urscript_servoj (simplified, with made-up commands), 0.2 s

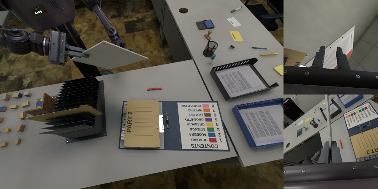R joints 90 45 -82 112 -37 3 119, 521 59 1221, 32 81 -49, 75 -53 -40, 4. L joints -38 8 6 112 -10 36 -53, 435 231 1021, 92 -21 32, -16 54 82, 26. Torso joints 818. Base. Camera 982 62 1616, -41 20 -89, 52 85 -5
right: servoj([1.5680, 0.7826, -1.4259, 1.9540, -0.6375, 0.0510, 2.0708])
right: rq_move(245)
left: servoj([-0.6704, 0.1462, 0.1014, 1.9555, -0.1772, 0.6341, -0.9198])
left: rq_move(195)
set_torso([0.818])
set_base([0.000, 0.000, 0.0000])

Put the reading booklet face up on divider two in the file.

right: servoj([1.4944, 0.6767, -1.4378, 1.8426, -0.5538, -0.0430, 2.1457])
right: rq_move(255)
left: servoj([-0.6786, 0.1334, 0.1043, 1.9626, -0.1718, 0.6409, -0.9123])
set_torso([0.819])
set_base([0.000, 0.000, -0.0003])
